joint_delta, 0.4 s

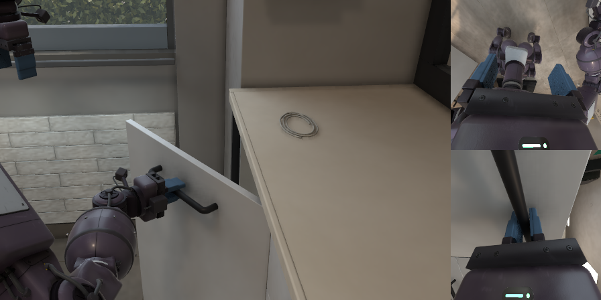R joints 22 56 -25 121 -45 -57 3, 635 -338 788, 98 -20 -9, 9 -2 100, 16. L joints 124 41 -62 126 -73 97 -66, 458 -28 1063, 0 0 -100, 0 -100 0, 94. Torso joints 118. Camera 9 -978 1372, 69 55 -47, 63 -78 1

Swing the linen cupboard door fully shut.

R639416506365547392443484 L503500502500502501501500 T499
